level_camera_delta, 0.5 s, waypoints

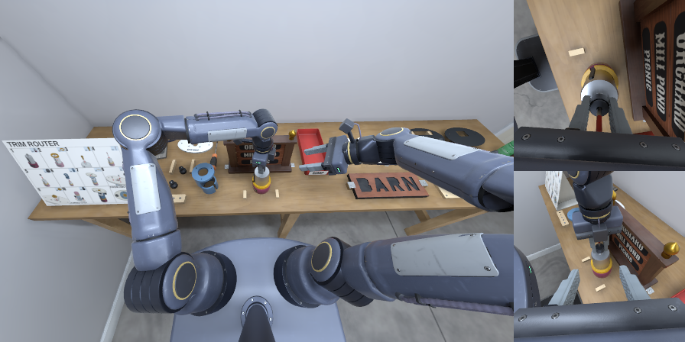R 160 441 338, -73 62 29, 37 0 93, 60. L 21 569 394, 0 100 -1, 26 1 97, 26. Base. Head -3 56. Camera 729, 0 83 55, 100 0 0

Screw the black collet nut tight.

R500500500500500500500 L500503499500524500474 B500500500
